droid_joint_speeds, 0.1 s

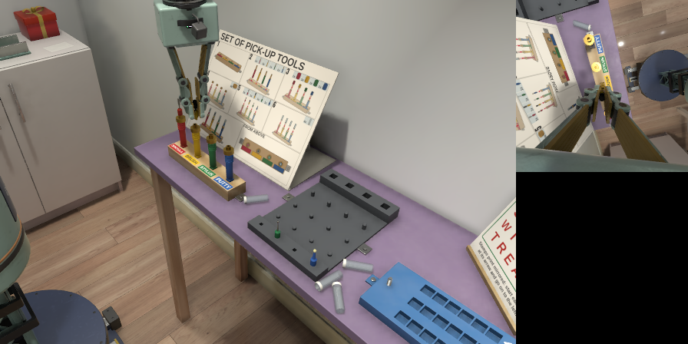R joints 21 27 129 -2 23 94, 558 -205 172, 0 -1 -100, -92 38 0, 11. Torso joints 146. Camera 74 -961 637, 54 59 -59, 74 -67 1

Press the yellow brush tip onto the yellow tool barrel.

[-0.07, 0.03, 0.02, -0.10, -0.05, 0.17, 1.00, 0.000]
